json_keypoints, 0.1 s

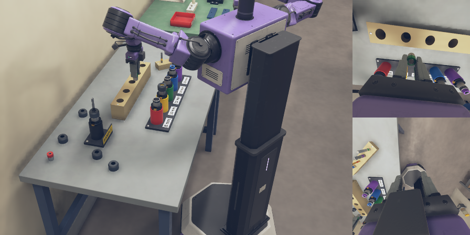R 390 -420 273, 0 0 -100, -68 -73 0, 54. L 473 218 170, 1 0 -100, 50 -86 0, 24. Base. Camera -848 1182 1125, 59 -55 -60, -67 -74 1
{"right": {"points": [390.1, -419.9, 393.2, 415.0, -392.6, 273.3, 364.9, -446.6, 273.2]}, "left": {"points": [472.1, 217.5, 290.4, 484.2, 199.0, 170.5, 462.2, 236.8, 170.4]}, "base": [0.0, 0.0, 0.000]}

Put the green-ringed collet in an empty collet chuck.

{"right": {"points": [390.0, -420.0, 393.3, 415.0, -392.6, 273.4, 364.9, -446.6, 273.3]}, "left": {"points": [436.1, 158.7, 305.6, 441.3, 150.1, 185.6, 431.1, 167.8, 185.6]}, "base": [0.2, 0.0, 0.000]}
